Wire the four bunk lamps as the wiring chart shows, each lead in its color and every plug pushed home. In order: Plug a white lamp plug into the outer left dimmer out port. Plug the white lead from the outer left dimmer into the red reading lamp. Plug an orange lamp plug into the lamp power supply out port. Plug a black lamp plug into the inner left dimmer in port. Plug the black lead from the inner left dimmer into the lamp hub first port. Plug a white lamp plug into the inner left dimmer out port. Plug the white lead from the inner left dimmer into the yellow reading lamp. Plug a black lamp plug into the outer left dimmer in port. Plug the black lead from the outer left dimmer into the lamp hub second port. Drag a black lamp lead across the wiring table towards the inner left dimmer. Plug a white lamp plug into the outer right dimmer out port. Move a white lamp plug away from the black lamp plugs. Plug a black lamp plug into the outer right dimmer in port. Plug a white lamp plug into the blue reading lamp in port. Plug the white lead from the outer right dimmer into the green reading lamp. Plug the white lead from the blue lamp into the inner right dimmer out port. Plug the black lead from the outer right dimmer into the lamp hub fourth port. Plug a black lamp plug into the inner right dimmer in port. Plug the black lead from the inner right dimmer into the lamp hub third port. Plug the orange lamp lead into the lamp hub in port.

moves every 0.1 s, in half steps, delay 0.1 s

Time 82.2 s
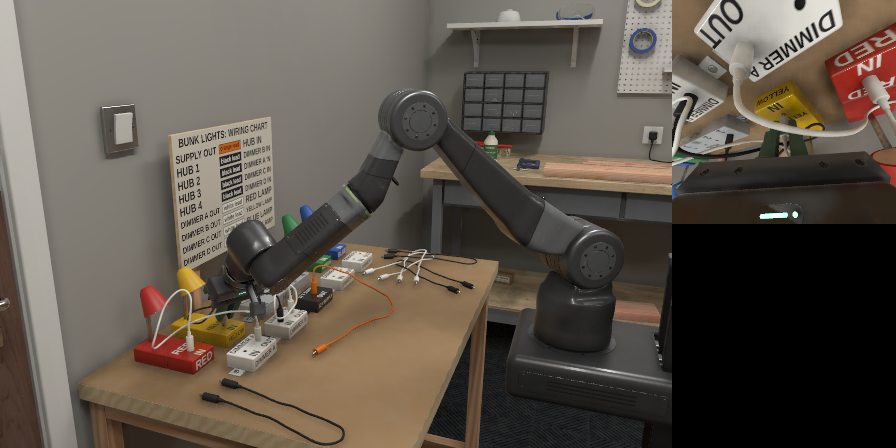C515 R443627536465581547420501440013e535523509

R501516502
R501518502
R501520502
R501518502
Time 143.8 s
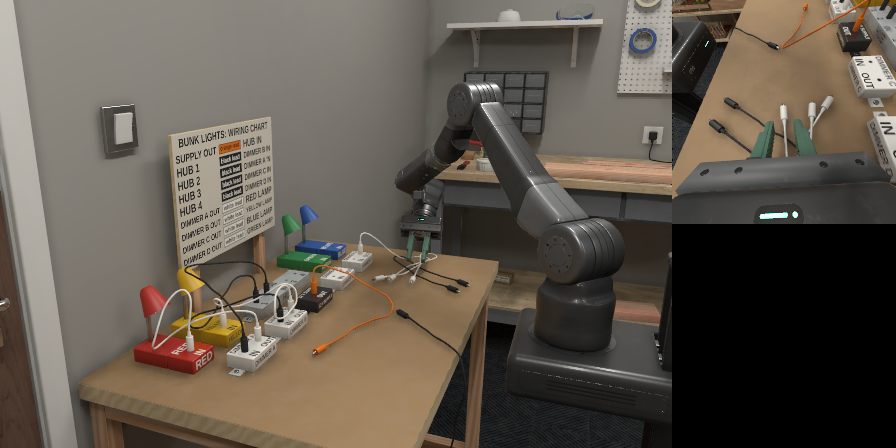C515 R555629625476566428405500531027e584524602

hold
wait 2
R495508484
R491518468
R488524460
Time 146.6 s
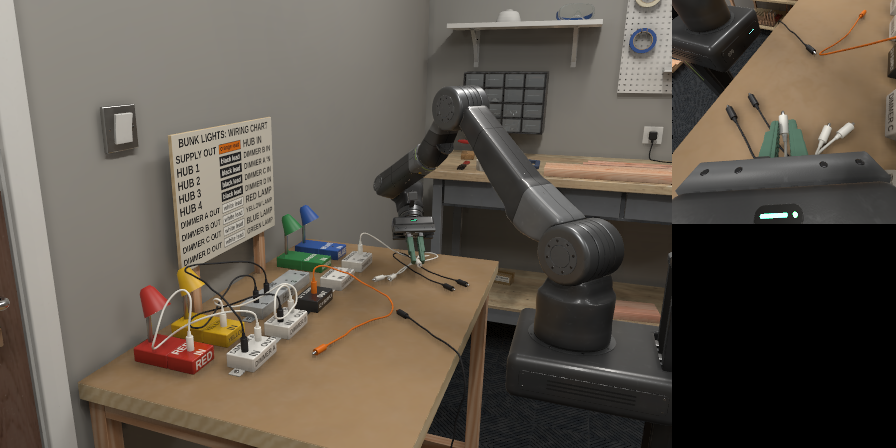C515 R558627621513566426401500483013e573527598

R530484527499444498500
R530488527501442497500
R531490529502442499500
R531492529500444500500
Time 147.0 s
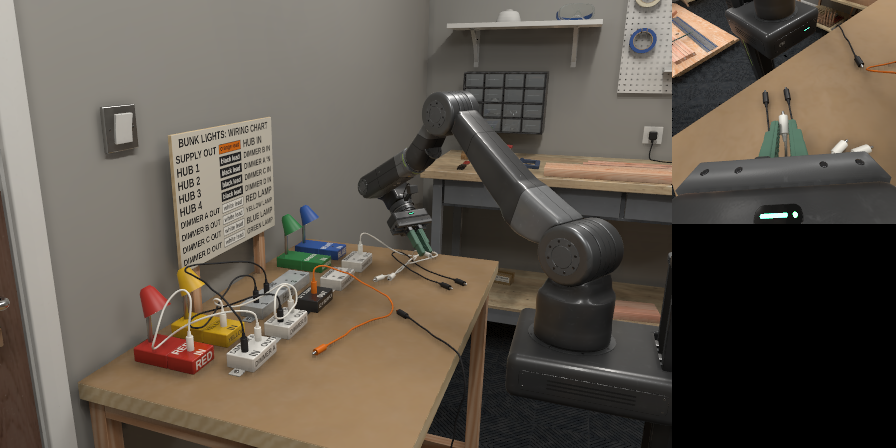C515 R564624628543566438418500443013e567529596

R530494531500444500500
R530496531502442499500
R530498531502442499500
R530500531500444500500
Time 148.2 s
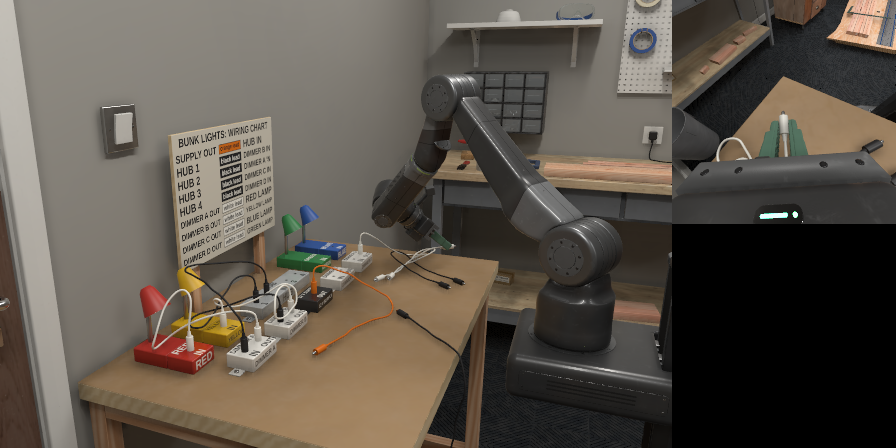C515 R583627650572565524532500405013e569517586

R518528519501452502500
R513532514501460502500
R510532508501474502500
R507530505500488500515
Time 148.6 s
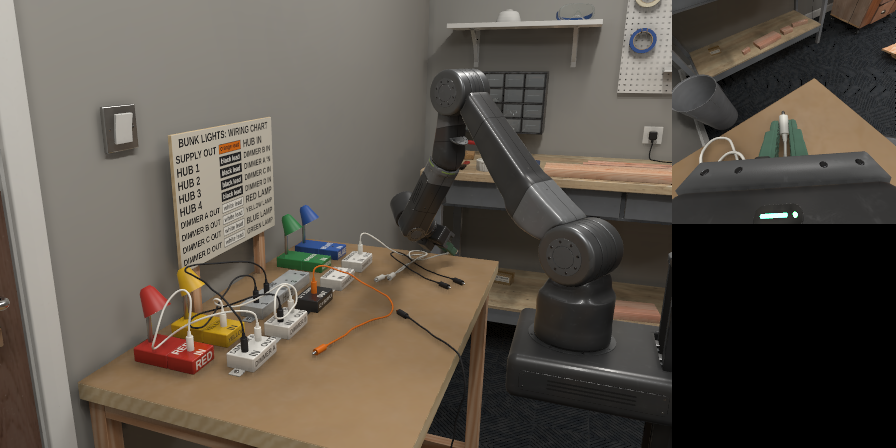C515 R586634654560565547562500421013e573517589

R504518500500496500500
hold
R502498496
hold
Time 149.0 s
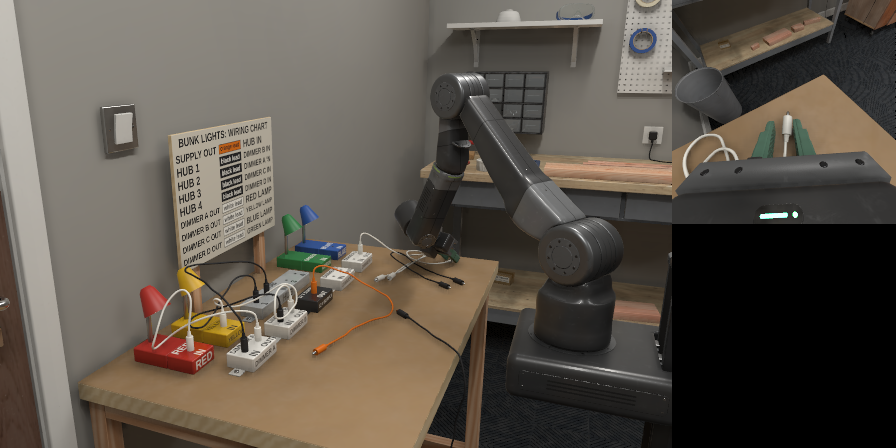C515 R587637655558565549564500423028e573518590

hold
hold
R498496497
R485482486
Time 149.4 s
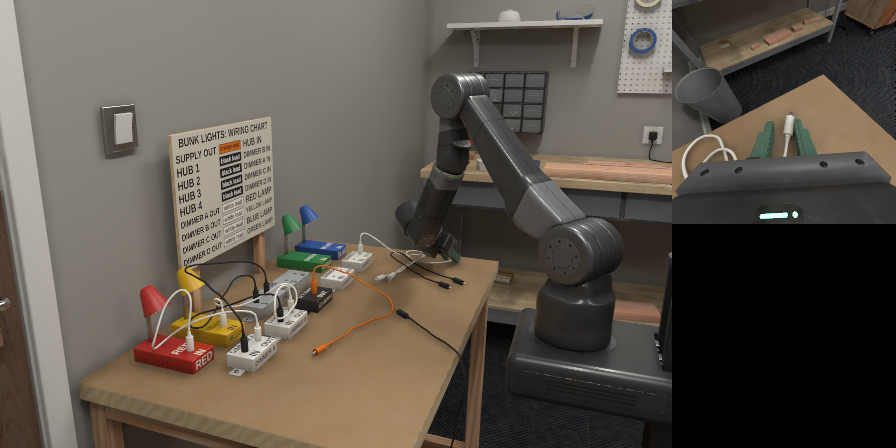C515 R587637655558565548564500423028e573518590

R470464473
R457446458500508500500
R450438450500518500500
R454444453502532499500
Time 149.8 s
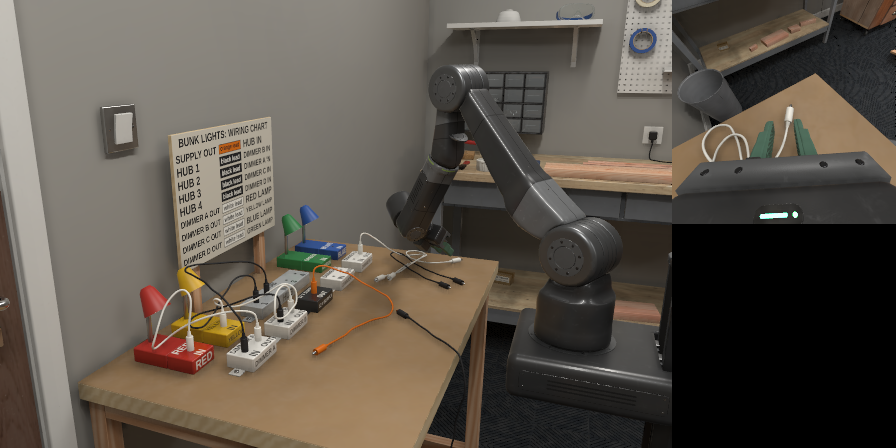C515 R578627647561565545559500419028e569512580

R465458456501546497500
R471472459501552497500
R476480459501554497500
R479486459501556497500
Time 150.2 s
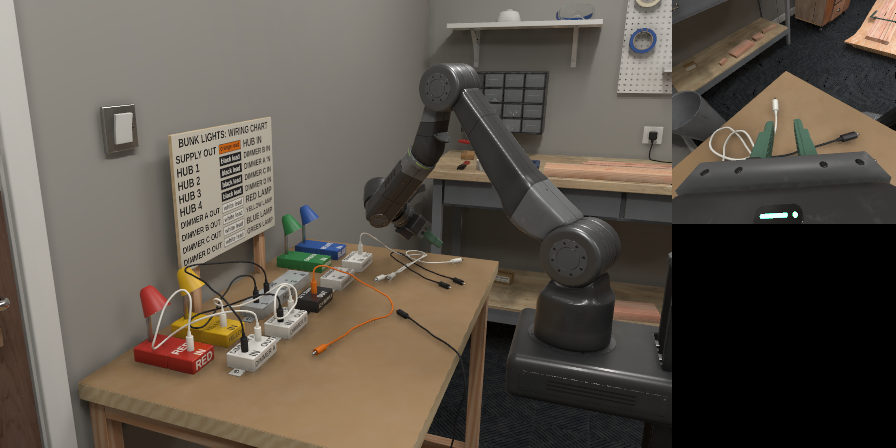C515 R571620639573564525532501405028e564513576

R482492462500556496500
R484496465500554496500
R487498466499554498500
R489500465499554498500
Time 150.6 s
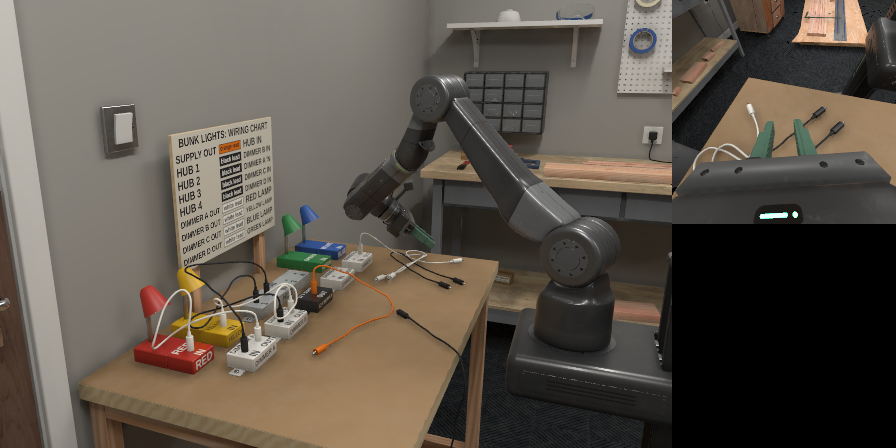C515 R567619630577562489486500401028e559520581

R492504466498554497500
R493510465498554497500
R494512466499554498500
R496516465499554498500
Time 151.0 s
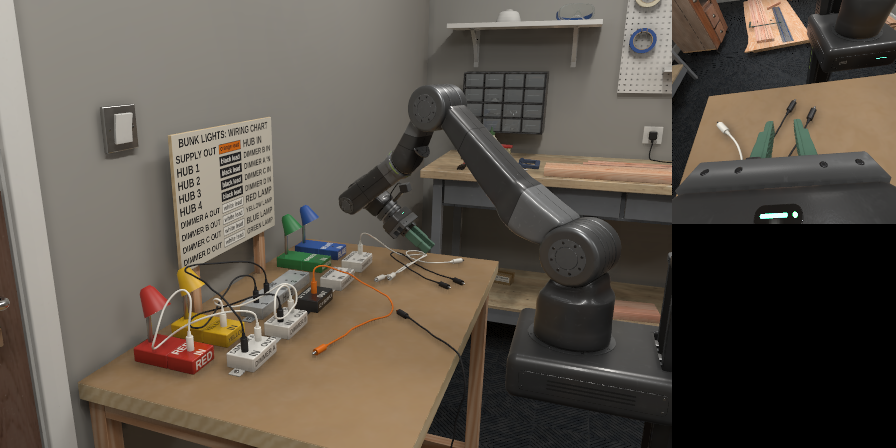C515 R565621623568561458448500415028e560525587

R497520467499552498500
R498522469499548498500
R502524471499542498500
R506526475499530498500
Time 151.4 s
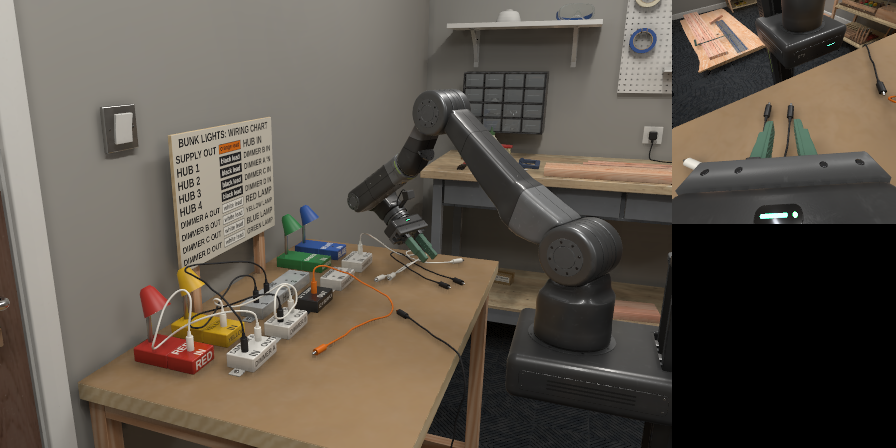C515 R564625617552559438423501436028e563527591

R507524480498516501500
R505514488
R501502495501502502500
hold
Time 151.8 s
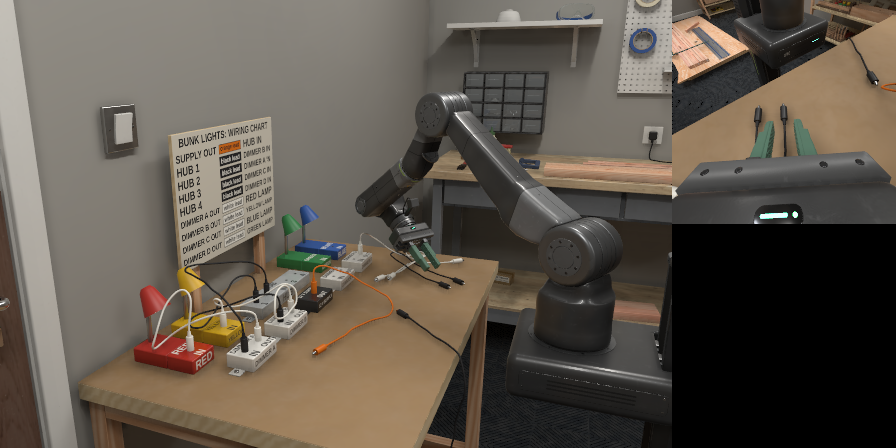C515 R565630614545559432417500445028e565529594

hold
R512506484
R520514470
R523518464
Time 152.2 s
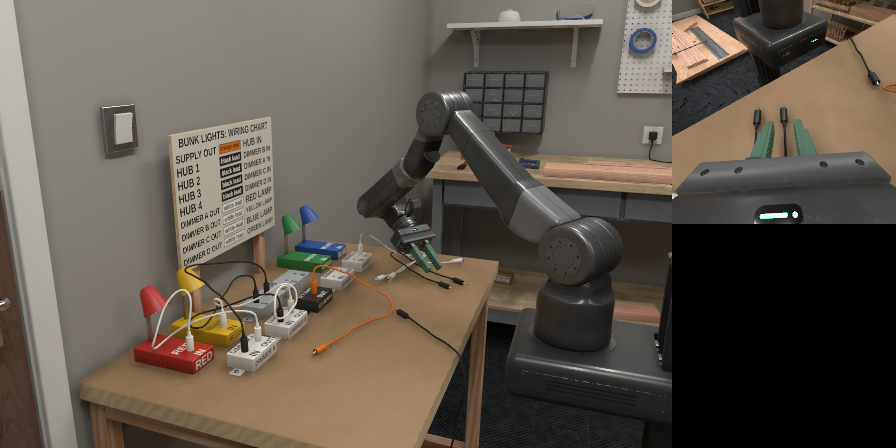C515 R567631611544559432416500445028e565527593

R521522465
R517526474
R512526484
R507516492
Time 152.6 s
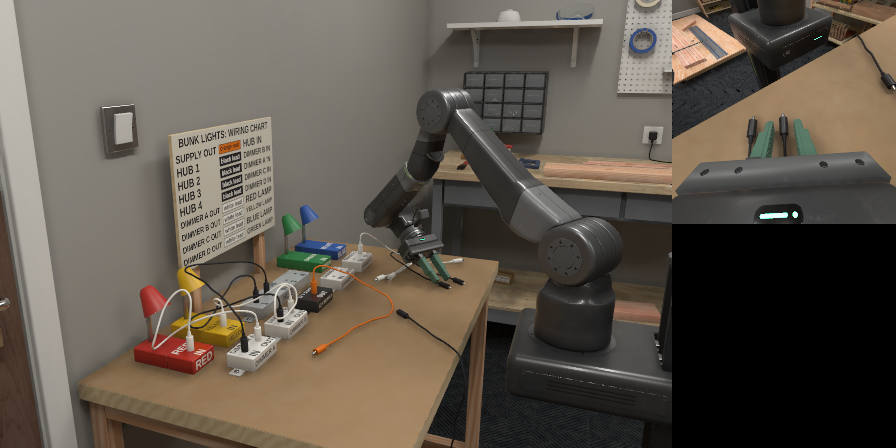C515 R571637606544559432416500445028e565528593

R502506496500502500500
R501500497
R501498497502500499473
hold
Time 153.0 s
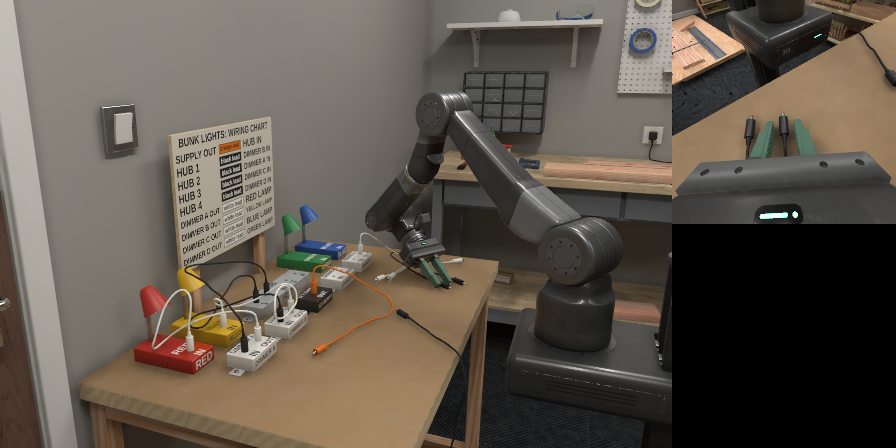C515 R571638605544559432416500446028e565528594

R501498497500500500500
hold
hold
hold
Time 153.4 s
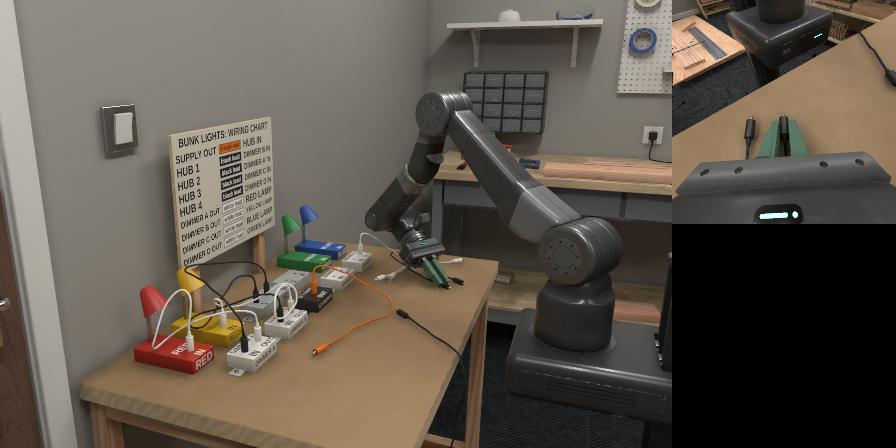C515 R571638605544559432416500446013e565528594

hold
hold
R498474501504498502500
R491446505508496507500
R478424510519492517500
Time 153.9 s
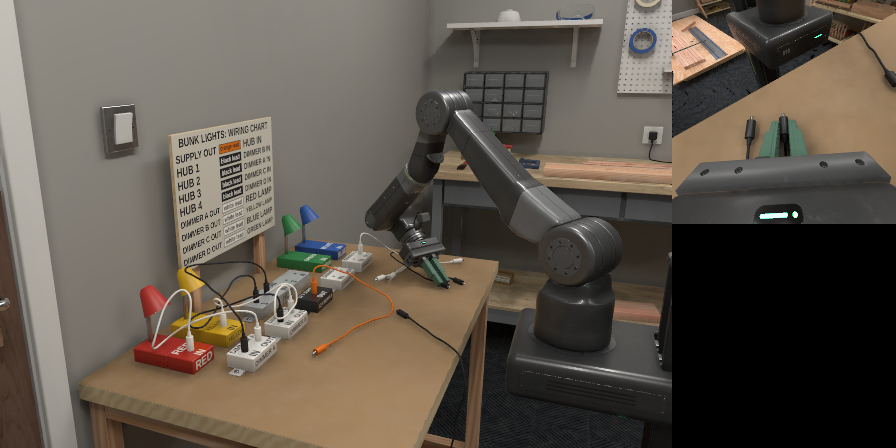C515 R571636606544560433416500445013e565526593

R465416520527486526500
R453420530534484534500
R442432536537484536500
R436444542537482536500
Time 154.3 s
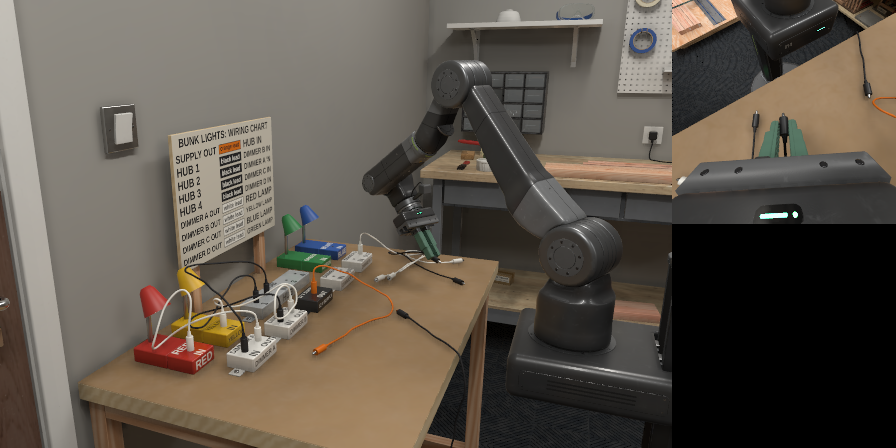C515 R562617611534581453423496436013e574506575

R433452544536482537500
R430462543535482540500
R430470543535482540500
R430478543533484541500
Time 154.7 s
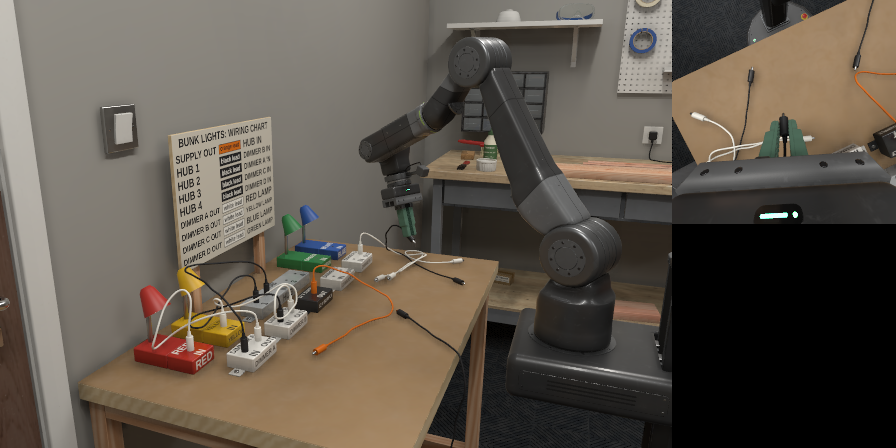C515 R549608620516596477432494426013e578499568

R428486544534484543500
R431494545534482543500
R433504544532482544500
R435518543531482545500
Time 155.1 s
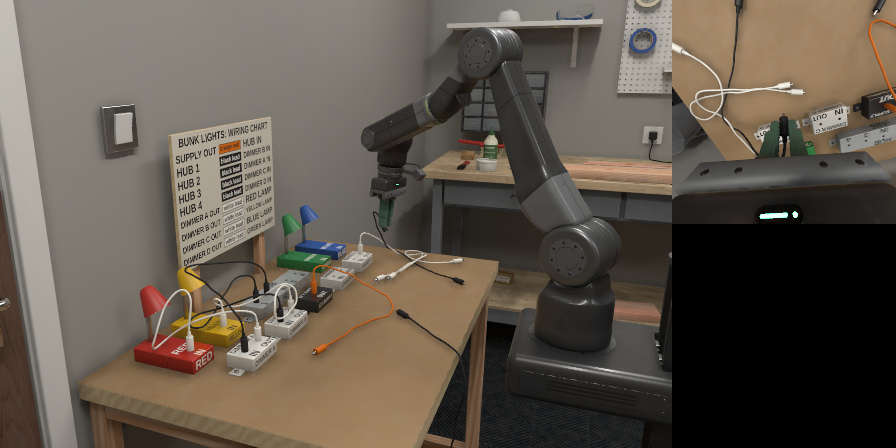C515 R531605631483598505446495416013e582496563

R437530539530482543500
R445548532526484540500
R460562526523488535500
R478562518516494523500
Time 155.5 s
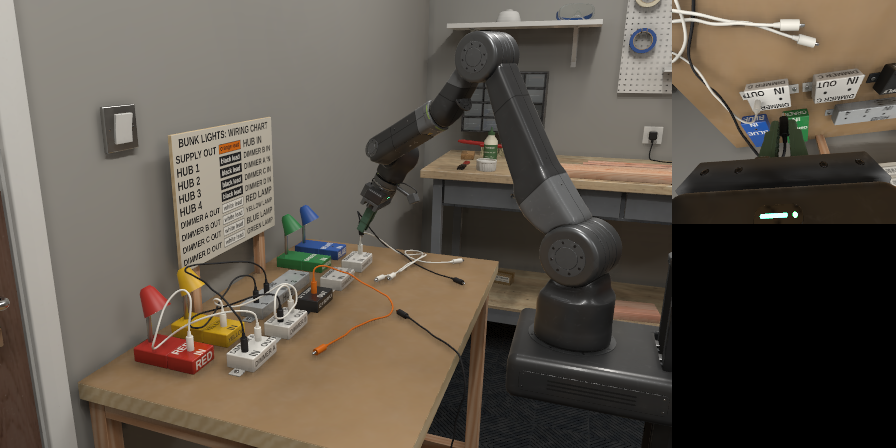C515 R517614639453586520459499409013e578500569

R492552507
R499536498501498502500
R501522497
hold
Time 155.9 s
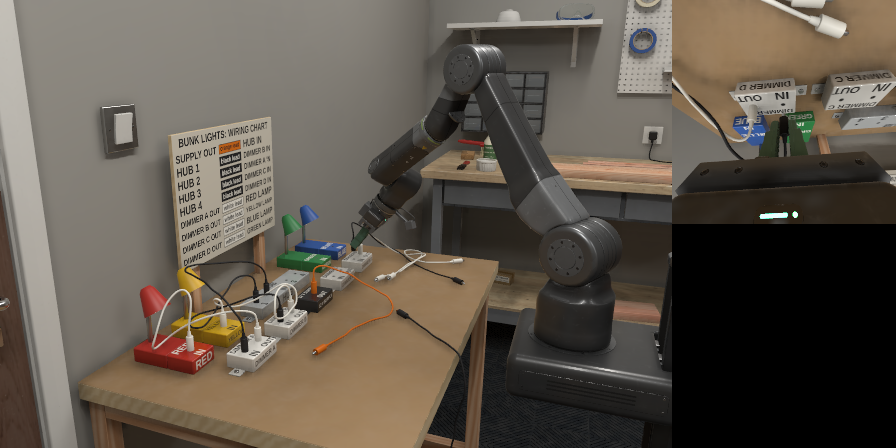C515 R515624641446581523461501408013e576504574

R502502499
hold
hold
R502504496
R502508496
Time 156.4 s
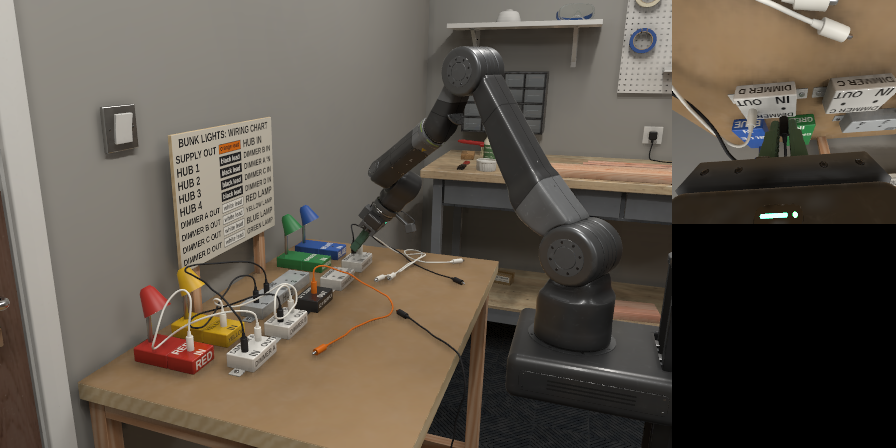C515 R515624642446581523461500408013e575505575

R502510499
R502508499
R502510499
R502512499
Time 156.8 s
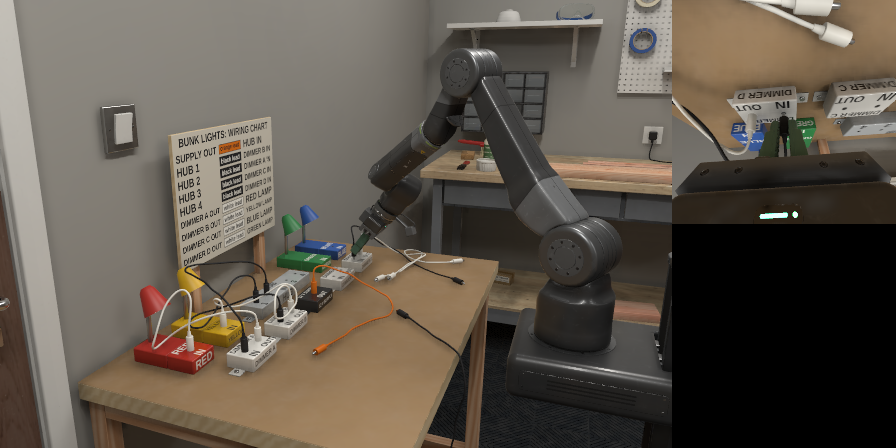C515 R515627641446581523461500408013e575506576

R502514499
R502516499
R500520500
R500520500
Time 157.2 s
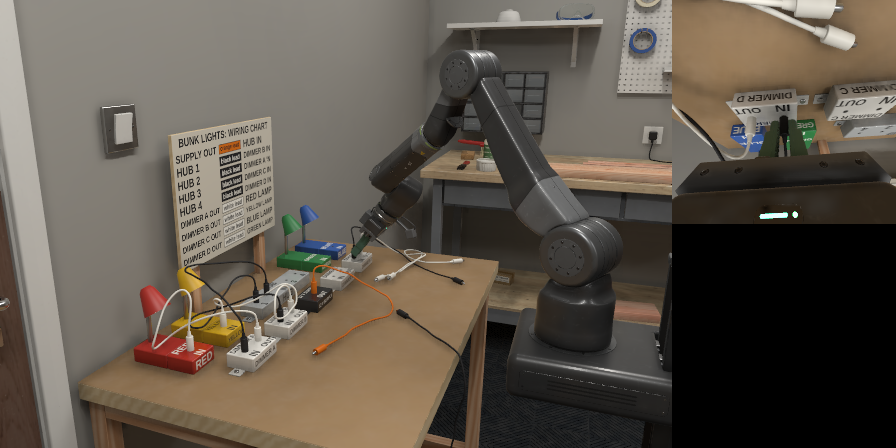C515 R515628641446581523461500408013e574507577

R502508499
R502502499
R502498499
R502496499
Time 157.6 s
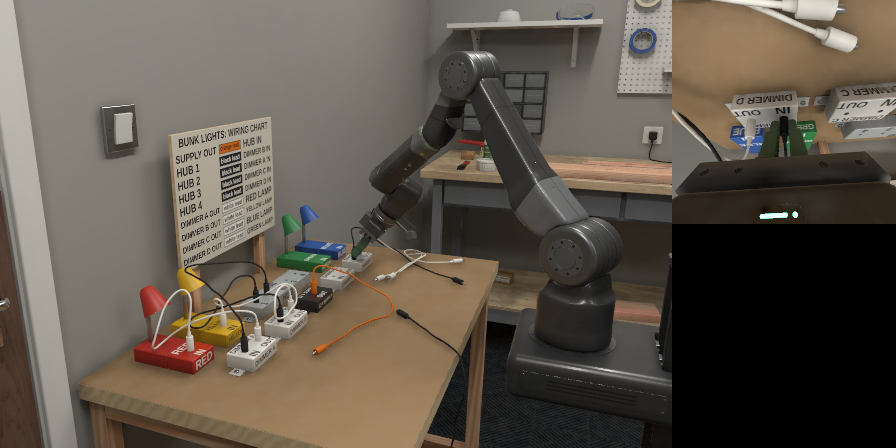C515 R515629641446581523461500408013e574507577

hold
hold
R502496499501500502515
hold
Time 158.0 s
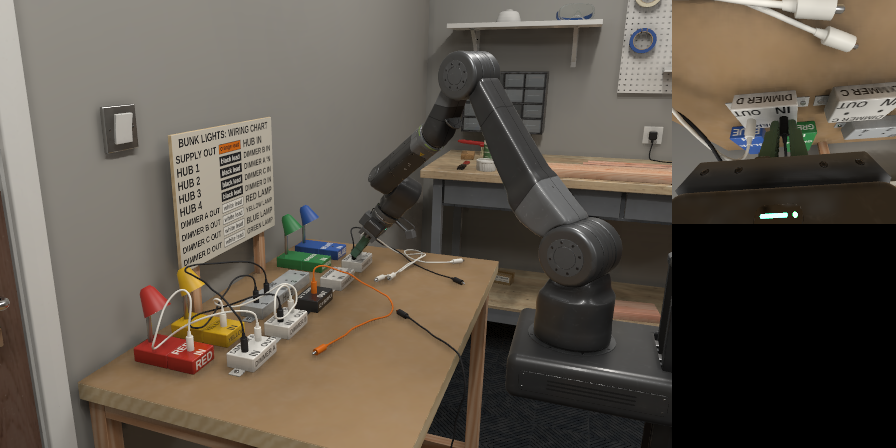C515 R515629641446581523461500408013e574507577

hold
hold
hold
hold
R516476491
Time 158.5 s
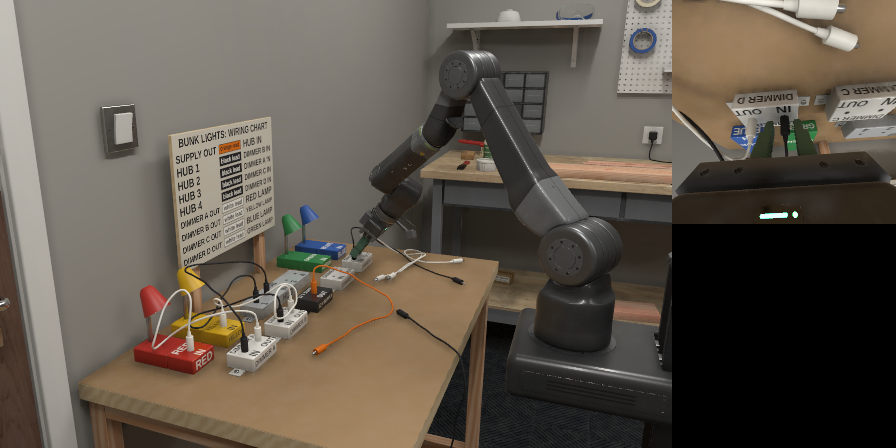C515 R516629642446581523461500408028e574507577

R532452484499502498500
R545432478495508496500
R550430478488516491500
R546444484479526484500
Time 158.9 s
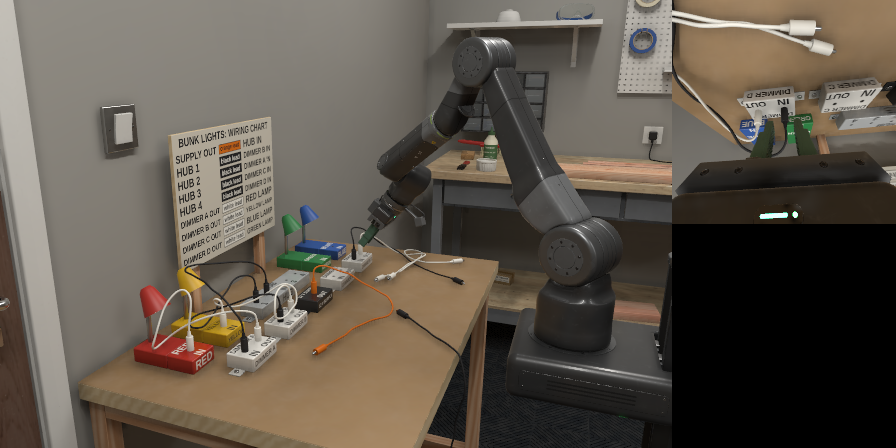C515 R523618638449583523457498410028e580500571

R540466488471536478500
R533480493467540475500
R531488494466540478500
R529496495465540479500
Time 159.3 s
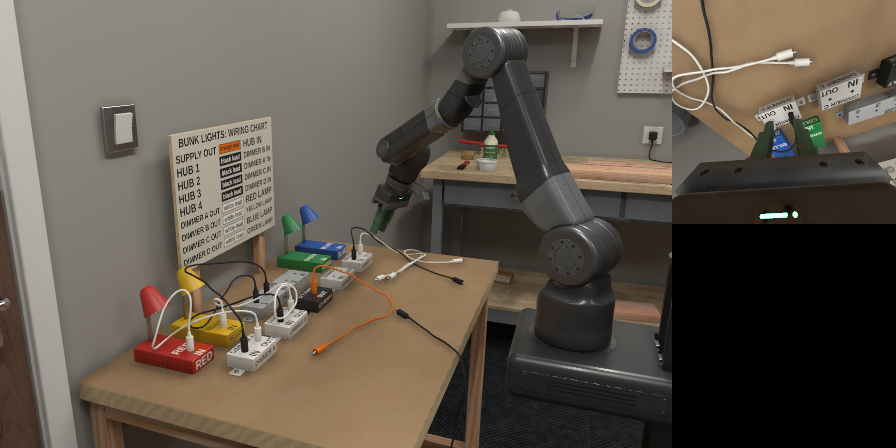C515 R532611636470594513431488429028e584496565

R527500496464538482500
R526504497464538482500
R525506495462538483500
R522508494461538485500
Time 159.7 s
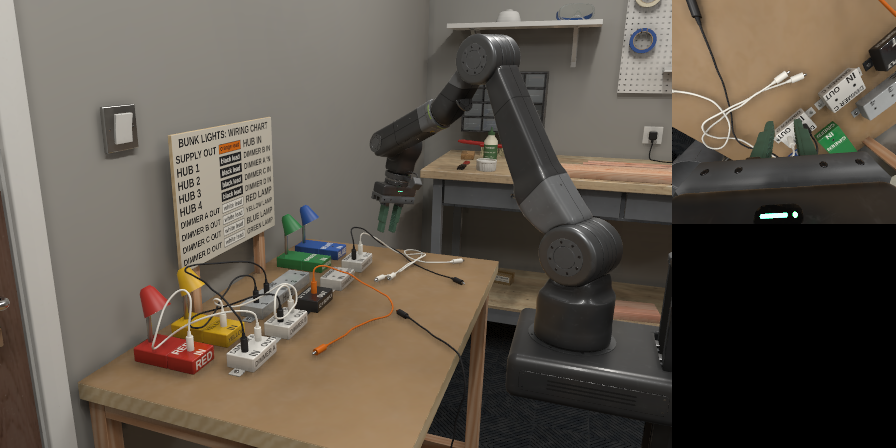C515 R538611635484598492412482457028e581500572

R521510497461538488500
R520512495462538490500
R519514496460538491500
R518516494461536493500
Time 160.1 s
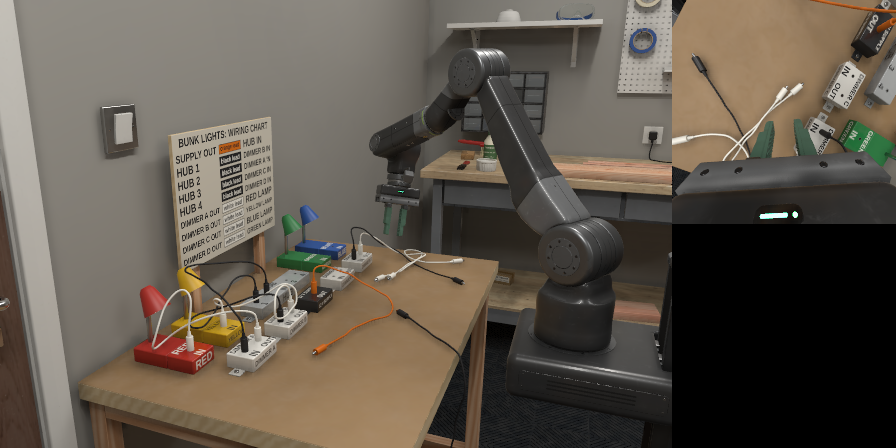C515 R541614635487595470403482486028e580506579

R516520495459536494500
R515520494460538495500
R513522495460540498500
R512524493460538498500
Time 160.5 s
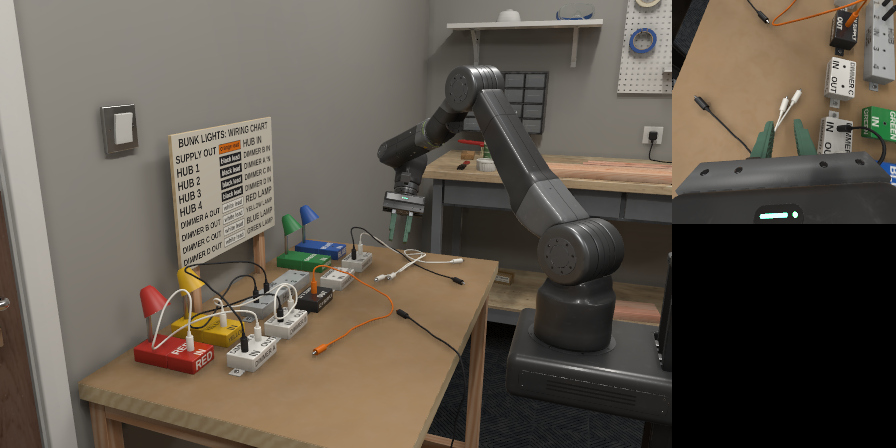C515 R545618634479583448403487519028e581514591

R509528492461538500500
R506530490464536502500
R503528489470532504500
R497528488479522503500
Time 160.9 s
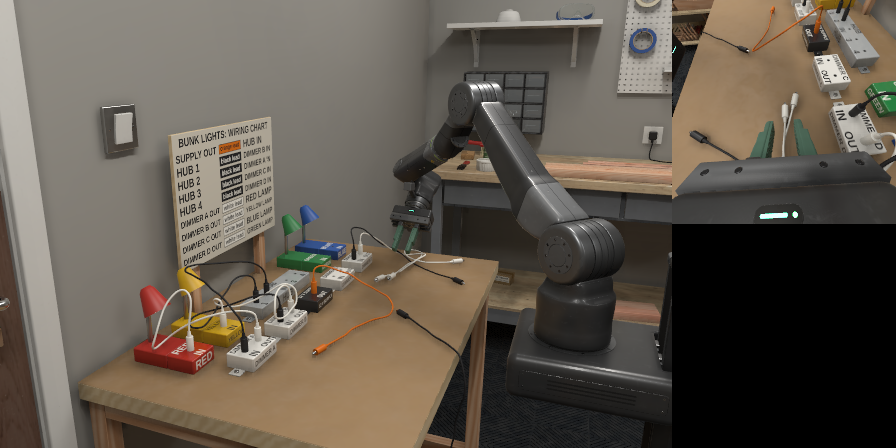C515 R546625633462565435412496548028e585523602

R497526488487512501500
R499516491
R500504496498502501500
hold
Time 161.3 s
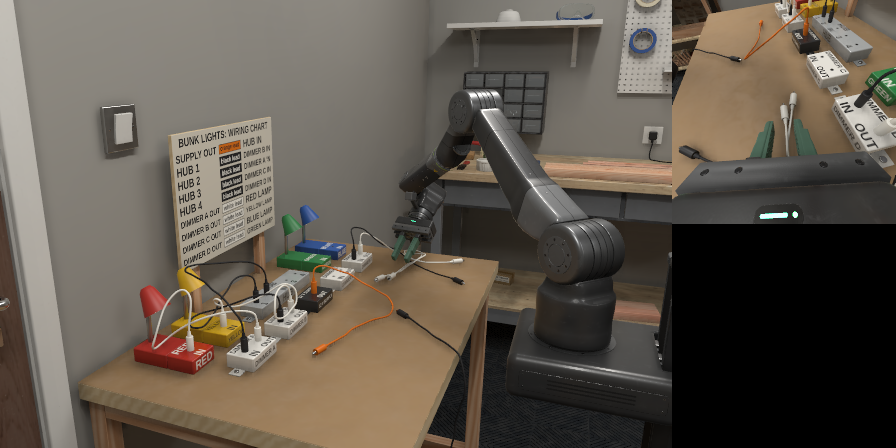C515 R545630631455559433417500555028e586528606

hold
R493504483502498499492
R483512471502494499500
R477516465500494500500
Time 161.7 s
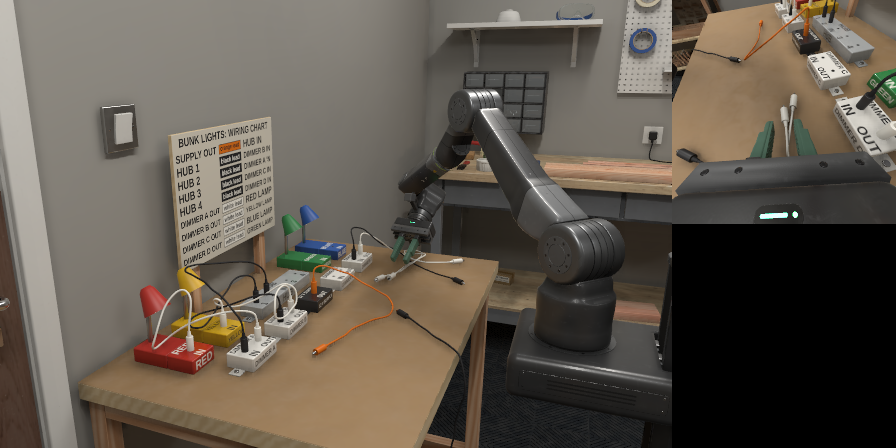C515 R544631628457559432416500554028e584528605

R480518465500494500500
R484522472
R489524481
R496516489
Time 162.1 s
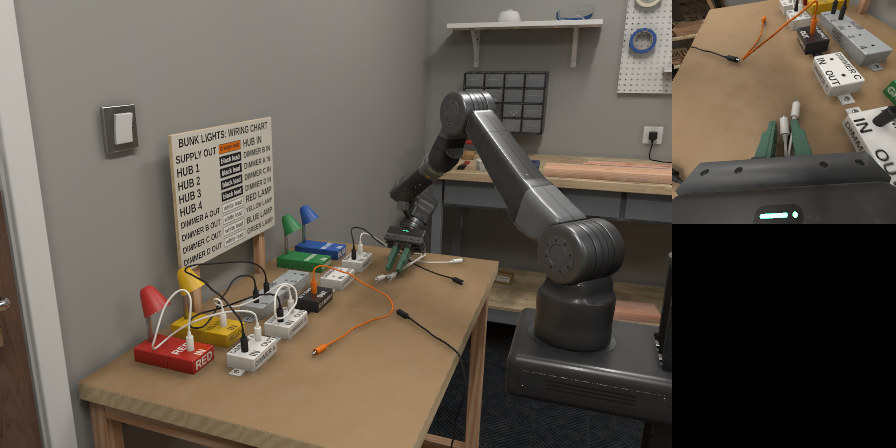C515 R540636623459559431414501552020e580530604

hold
hold
R502500499500500500481
hold
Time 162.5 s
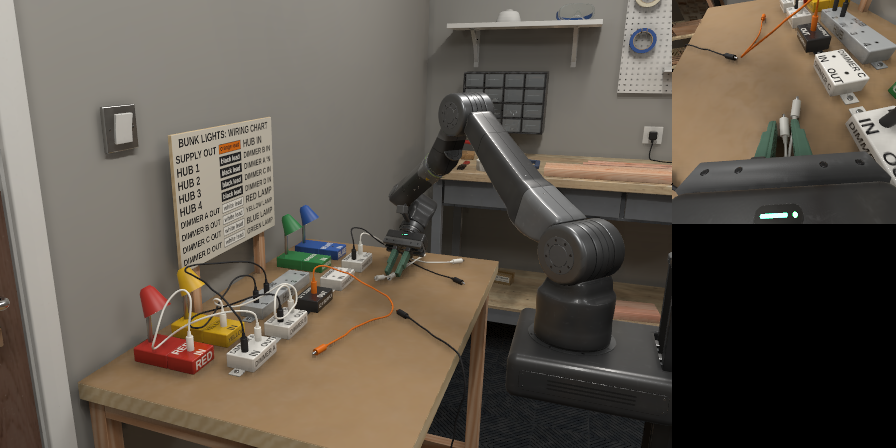C515 R540637622459559431414500552020e580530604

hold
R501498497
hold
hold
